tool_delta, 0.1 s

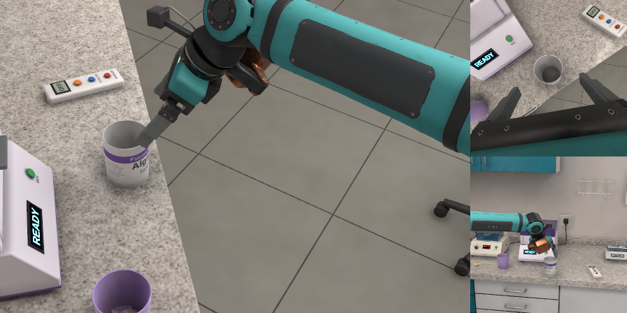R -80 576 701, -54 84 7, 13 0 99, 110. Camera 719, 5 68 73, 100 -7 0

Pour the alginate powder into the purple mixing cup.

R507501473500491500500
